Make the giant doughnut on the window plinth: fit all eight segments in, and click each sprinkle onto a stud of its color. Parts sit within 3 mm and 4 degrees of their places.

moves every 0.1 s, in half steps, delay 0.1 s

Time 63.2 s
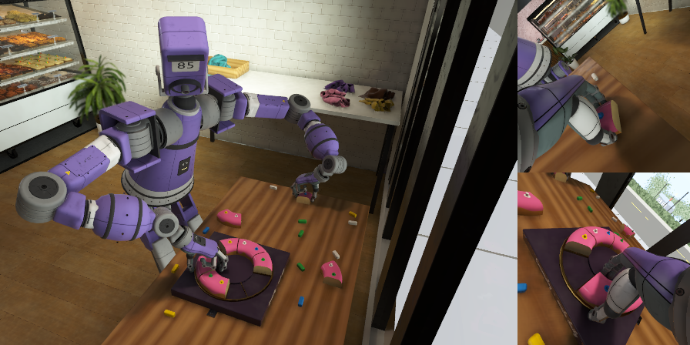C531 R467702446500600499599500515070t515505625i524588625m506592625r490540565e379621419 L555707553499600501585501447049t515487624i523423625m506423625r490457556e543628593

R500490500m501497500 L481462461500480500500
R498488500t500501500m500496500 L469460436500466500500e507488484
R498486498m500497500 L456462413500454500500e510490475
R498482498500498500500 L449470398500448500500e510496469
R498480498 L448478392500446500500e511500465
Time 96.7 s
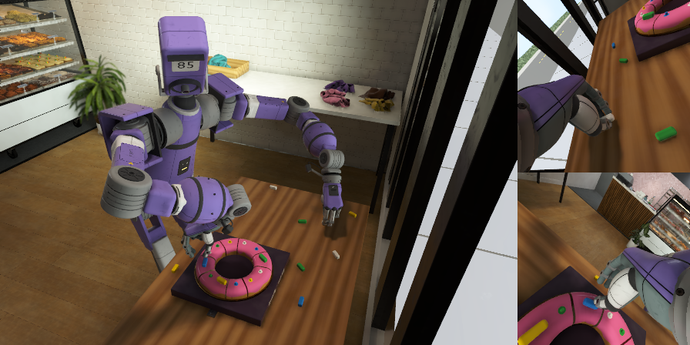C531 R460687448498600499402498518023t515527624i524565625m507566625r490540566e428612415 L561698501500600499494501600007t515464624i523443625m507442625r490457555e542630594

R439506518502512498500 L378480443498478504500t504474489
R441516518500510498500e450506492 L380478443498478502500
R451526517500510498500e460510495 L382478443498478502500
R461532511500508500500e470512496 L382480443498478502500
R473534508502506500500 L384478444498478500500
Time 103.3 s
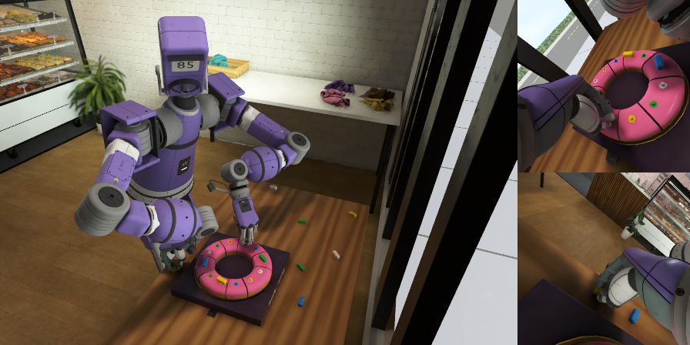C531 R441709454500600500404501529006t513536624i524556625m506559625r490543556e416624413 L495694470505600500460502592005t514463624i526444625m507442625r490458557e538649545

L500516504t501500500i501500500m500500501r500501501
L500506502t501501500i502499500m501499501
L500500500t501501500i501498500m501499500
L500496498t501502500i500498500m500499500
Lt500502500i500498500m500498500
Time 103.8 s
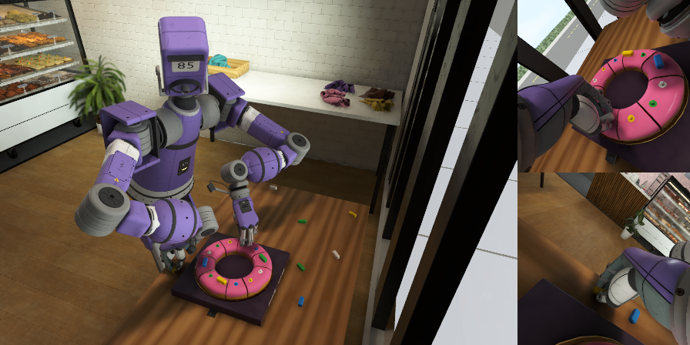C531 R441709454500600500404500529006t513536624i523557625m506559625r490543556e416624413 L495694470504600501460500592011t514466624i527441625m508439625r490459557e538649544

Lt500508500i499493500m500492500r500500503
Lt501506500i498494500m499494500r500501505
Li497496500m499498500r500501506
Lr500500505
R500496500 L500496500t500499500
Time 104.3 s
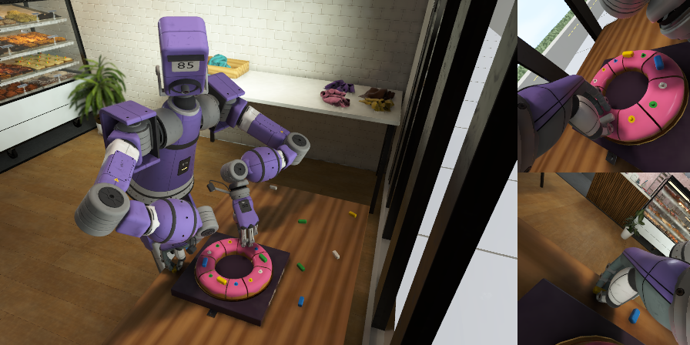C531 R441709454500600500404500529006t513536624i523557625m506559625r490543556e416624413 L495694470504600502460500592024t515473624i525435625m507433626r490460563e538649544

R500488500t506527488i498487495m499486493 L502490500500498500500r500500502
R504474498500502500500 L512480499500492500500r500500501
R506458498 L530470500500484500500e510480501
R516442495502504500500 L556470502500470500500e513478509
R533432488500506502500 L582482502500454502500e511488517
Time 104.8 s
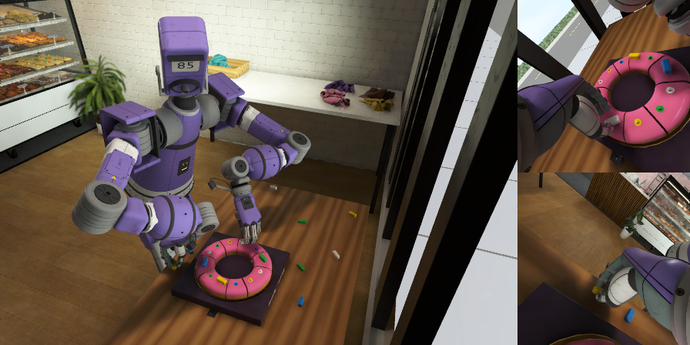C531 R442702453500600500405501530006t515536624i524557626m506559625r490543556e414620413 L499689470504600502452501588023t515472624i524434625m507434625r490460566e540645545

R556430478500510502500 L602496499500444502500e507496521
R578436470500516502500 L612510500500438502500e505502520
R597452463500520502500 L610518502498440500500e501506514
R609468456500522502500e573484511 L608524502498442500500e499508508
R620482452500524502500e585492516 L608524502498442500500e498508502
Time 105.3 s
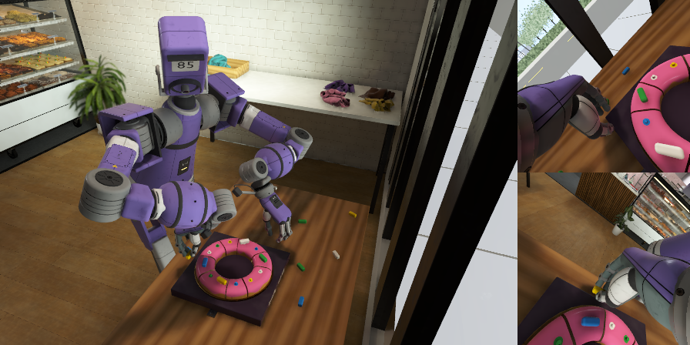C531 R461686446499600500409499542006t515536624i524557626m506559625r490543556e425613414 L525690470501600502415500553023t515472624i524434625m507434625r490460566e541646549

R622492453500526502500e591502523 L606524502498442500500e496508494
R622500453498526502500e594512531 L606526502498440500500e493508485
R609506456498522502500e590520536 L602526501498442498500e491506479
R597510461498520502500e583524540 L602526501498444498500e490504473
R576516469498516500500e570526537 L594526501498448500500e488504467
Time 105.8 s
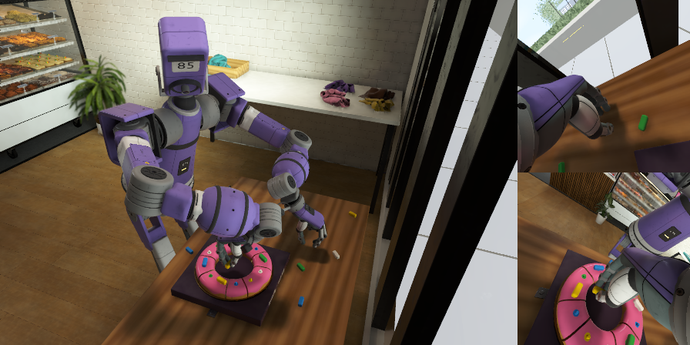C531 R491685435496600501421496561006t515536624i524557626m506559625r490543556e448616422 L553696471500600501400500504023t515472624i524434625m507434625r490460566e539647545

R554516478498510500500e550522532 L582524500498454500500e486502465
R527516488498504500500e527516518 L564522501498464498500e486500467
R510518495498502500500e513510511 L544518499498474498500
R502518498 L526514500500486498500
R500514498 L512508501500494498500
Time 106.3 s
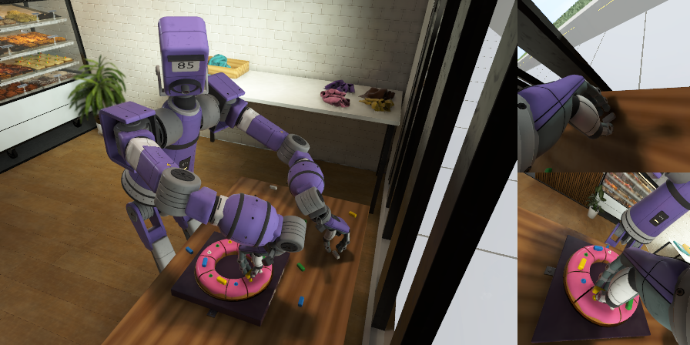C531 R501689431496600501425496566006t515536624i524557626m506559625r490543556e456620427 L570702471499600500405499470023t515472624i524434625m507434625r490460566e536647538

L504504500
hold
hold
hold
R502504504t506538480i496480491m498480489 L502504504
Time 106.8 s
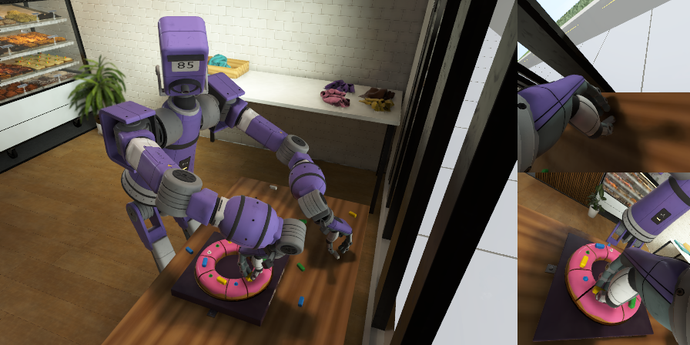C531 R501690431496600501425497566006t515536624i524557626m506559625r490543556e456620427 L571703471500600500405500469023t515472624i524434625m507434625r490460566e536648537

R504506506t507542476i495478489m498478487 L503510508500498500500
R502510504t508544474i492478489m497476486 L505512510
R500510500i491482491 L505512508500498500500
R498508500t511544473i494480490 L504514506500498500500
R498506500i495478489 L502518504
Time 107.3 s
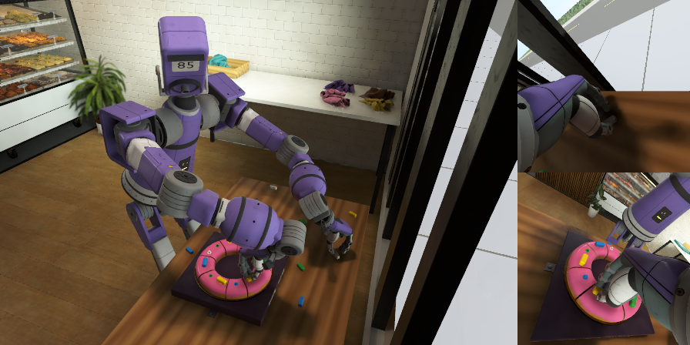C531 R501692431496600501425497566005t514536624i524556625m506558625r490543556e457622428 L572706473500600500406500467023t515472624i524434625m507434625r490460566e536649539

R500508502 L500518502
L500514500t500497500i500502500m500503500
R502510500t507544474i495476488m499479488 L500510498t500495500i500504500m500506500
R502512498 Lt500495500
R502520496 L500502500t500495500i500504500m500506500
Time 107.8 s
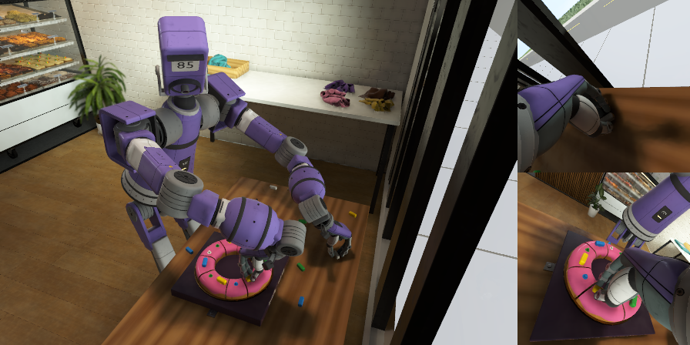C531 R501692432496600501425497566005t518536624i524558626m506556624r490543556e457622428 L572709473500600500406500467014t515468624i524438625m507439626r490460566e535650538

R502528496 Lt500496500i500504500m500506500
R504534496 Li500504500m500506500
R506536496t503535482i496481492m500485492 L502502498t500498499i499500500m500502499
R502522496t500513496i498493498m500494498 Lt502481493i498507497m499508495r500500499
R498510496t499499500i499500500m498500500 Lt504464483i497515494m498516491r500500497
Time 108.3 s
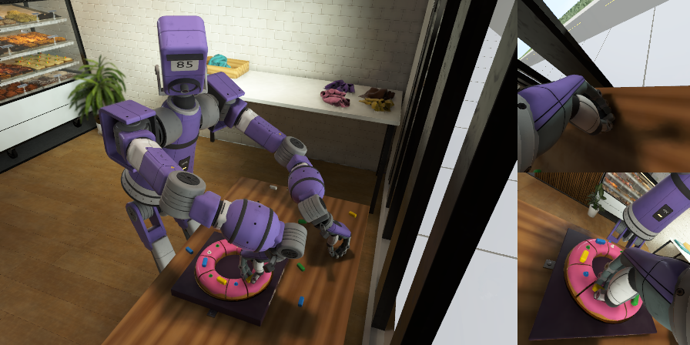C531 R502694432496600501425496566006t520536624i527558626m510556624r490543556e458624429 L572709474500600500406500467009t516465624i524441625m507443626r490460566e535650539

R496504494t498499500i498501500m497501500 Lt506456474i496521490m498522487
R496500498t499498500i499502500m499501500 Li496521490r500500497
Rt500498500i500502500m499502500 Lt505459475i499523489r500500497
Rt500495499i500505499m499505500r500499502 Lt501460476i503524489m500519489
R500498500t499494499i499506499m500509500r500499505 Lt498460476i502525488m500517490r500500497
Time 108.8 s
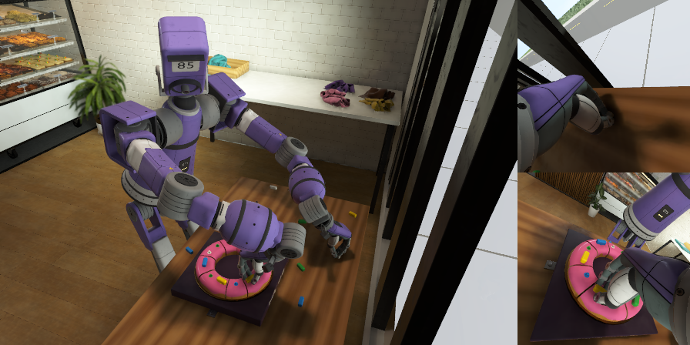C531 R501694431496600500425497566014t518532624i525562626m505560624r490543556e457623428 L573709473500600500406500467004t521462623i521440625m505446624r490460561e535650539

R500498500t498496500m501506501r500497506
Ri499502500m501502501r500498506 L500500500t497461478i498522490m500516490r500499497
R500494500t498500500r500499505 L500494500t496465481i498520491m500514491
R502488500500502500500t499500500 L496484500t496467483i496517493m500515491r500499498
R504476498500508500500r500500502 L486468497500504500500t501470485i494512495r500499499
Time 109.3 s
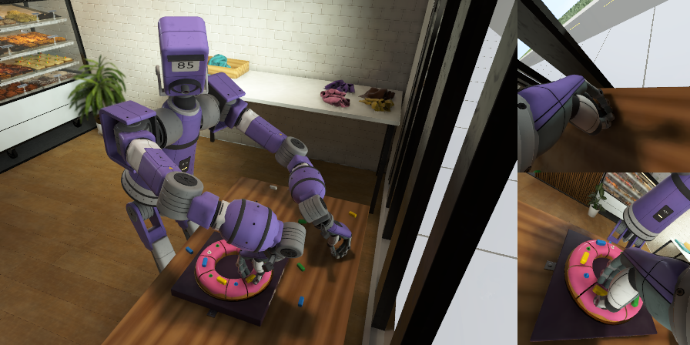C531 R501693431496600500426497567023t515528624i524566625m506566625r490540565e457623428 L572708473500600500406500467006t512462623i524442624m506440626r490459557e535650539

R508468499500518500500e494480496 L472456496500508500500t503472487r500499499
R516464497500538498500e493480491 L446446492500514500500t503473488r500498499
R526470496500556498500e489490491 L423446488500520500500t503474488
R532484494500572500500e485500491 L401454485500528500500t504474489i499512496m500518491
R536498495500580500500e477506486 L391464484500530500500i499511496
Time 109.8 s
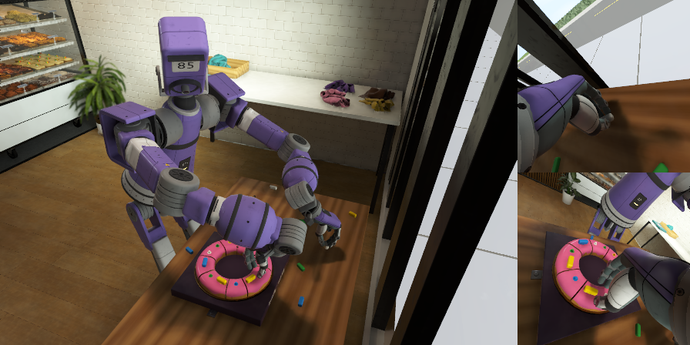C531 R506685431497600501456497590023t515527624i524566625m506566625r490540566e454620426 L557695471501600499402501482007t512463624i523442625m504441626r490456555e537648542

R538510495500584498500e469508482 L381472483500532500500e495500488
R536516495498582498500e462508477 L379478483500532500500e492502477
R536518495498582498500e458504477 L375480481500534500500m504515492e492486467
R536522495500582498500e458504477 L375484481500534500500e497462456
R539520493498582498500e457498479 L379480481500534500500e498434444
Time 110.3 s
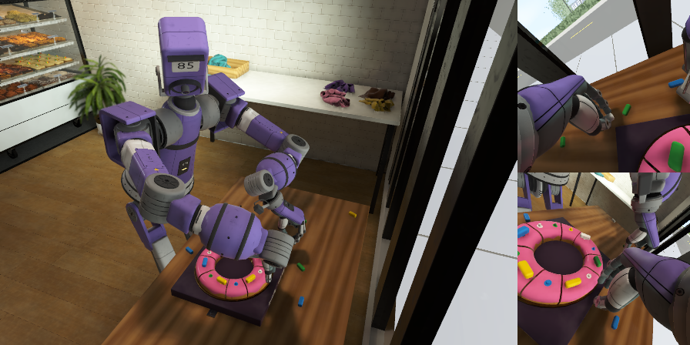C531 R516689429499600502528498596023t515527624i524566625m506566625r490540566e446621421 L526689466502600498401502511007t514464624i524443625m507442626r490456555e536645536

R538522495498584498500e459494481 L377482481500534500500e491422433
R538520495498582498500e467486486 L375480481500534500500e479414424
R536520495498580498500e479478490 L379482483500532500500e466418421
R536522497498582498500e494468498 L379486483500532500500e455444427
R536520499498580498500e516450507 L381488483500532502500
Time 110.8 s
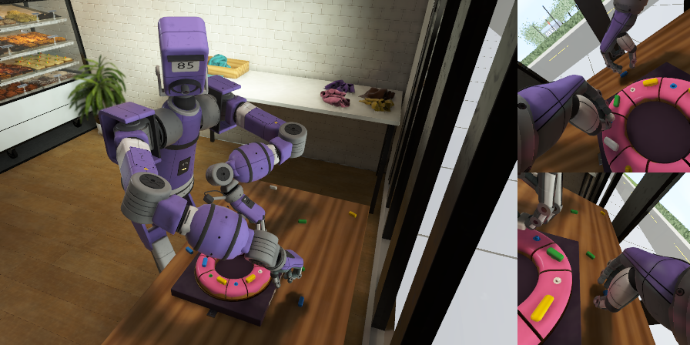C531 R526694427500600501586500551023t515527624i524566625m506566625r490540566e440617418 L494684462503600497408504540007t514464624i524443624m509442626r490456555e529626517

R532518500500568500500e537440519 L397496487500528502500e451520452
R526518500500556500500 L421502488500522500500e458546469
R524514498498550500500e565436545 L435504489500518500500e464540475
R518512495498542500500e553454538 L450506492500514500500e471526482
R512510499500532500500e532482522 L468510496500510502500e483522491
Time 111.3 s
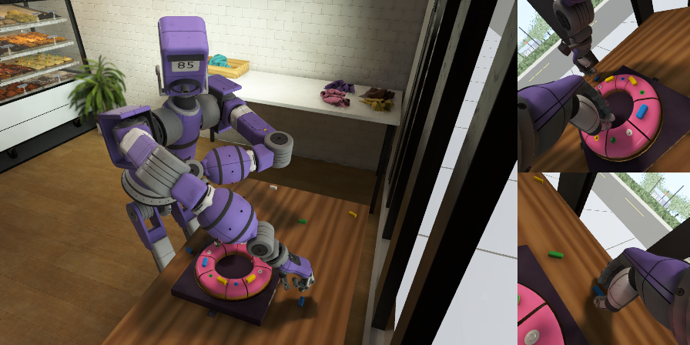C531 R533698427500600500600500503023t515527624i524566625m506566625r490540566e452602426 L473684459502600497418503557007t514464624i524443624m509442626r490456555e519633507

R510508499500526500500e517498511 L480512497500506502500e488522497
R512508499500524502500e512506507 L482512497500504500500t503473489i498509497e488522497
R514510499500526500500 L482512497498504500500e486522497
R514512499500528500500 L488514499e490522501
R514514497500530500500e493542489 L494516500500502500500e494524504
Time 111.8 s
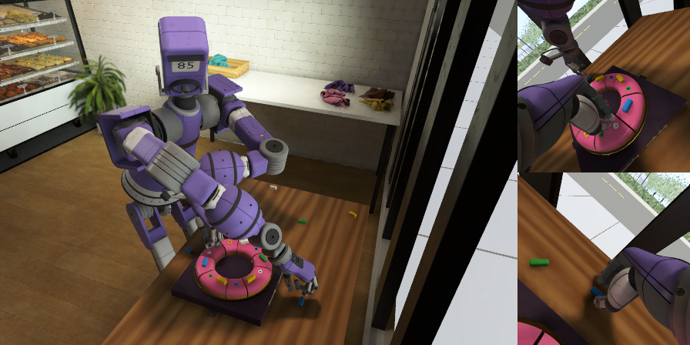C531 R536701427500600500598500480023t515527624i524566625m506566625r490540566e455605427 L468687458501600496420503560007t514464624i524443625m509442626r490456555e516638507

R512510497500522500500e491540489 L498516500e496524506
R504510496500512500500e495528492 L500516500t504473488i498510496e498524506
R502504498 Le500514504
hold
hold
